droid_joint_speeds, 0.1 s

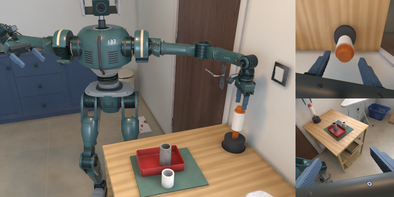R joints 73 103 -48 125 -36 64 -47, 336 -267 457, 35 75 -56, 93 -36 10, 110. L joints 35 87 -26 61 -96 96 -112, 335 696 254, 1 0 -100, -99 -10 -1, 64. Torso joints 427. Base. Camera 1453 278 859, -89 -2 -46, -2 100 0

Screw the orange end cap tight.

[0.00, -0.01, 0.00, 0.00, -0.01, 0.00, 0.01, 0.00, -0.32, 0.75, -0.39, 0.63, 0.69, -0.90, 0.56, 0.37, 0.000, 0.000, 0.000, 0.00]
